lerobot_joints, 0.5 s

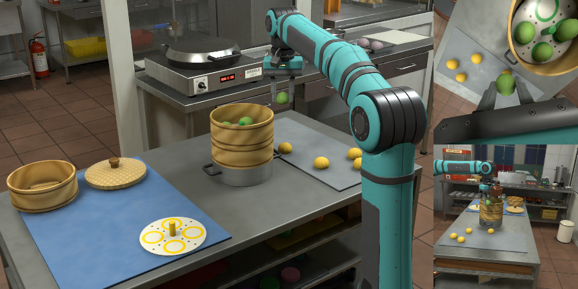R joints 21 3 82 0 94 22, 640 -224 215, 0 0 -100, 69 72 0, 38. Base. Camera -434 774 736, 75 -52 -42, -59 -81 -4
{"j1.pos": 21.1, "j2.pos": 2.8, "j3.pos": 82.5, "j4.pos": -0.2, "j5.pos": 94.2, "j6.pos": 22.4, "grip.pos": 35, "forward.pos": 0.0, "left.pos": 0.0, "turn_left.pos": 0.0}

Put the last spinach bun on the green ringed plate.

{"j1.pos": 9.4, "j2.pos": -0.5, "j3.pos": 83.9, "j4.pos": 0.0, "j5.pos": 96.2, "j6.pos": 34.1, "grip.pos": 34, "forward.pos": 0.0, "left.pos": 0.0, "turn_left.pos": 0.0}
